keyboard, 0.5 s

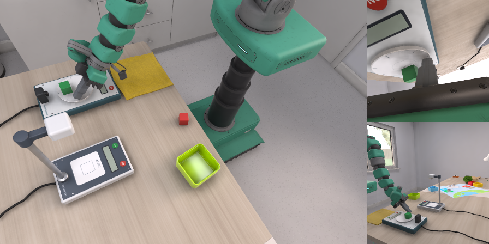R -267 624 462, -54 73 -41, 44 -18 -88, 0. Camera 685, 10 85 52, 99 -11 0

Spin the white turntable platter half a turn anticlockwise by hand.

> f3
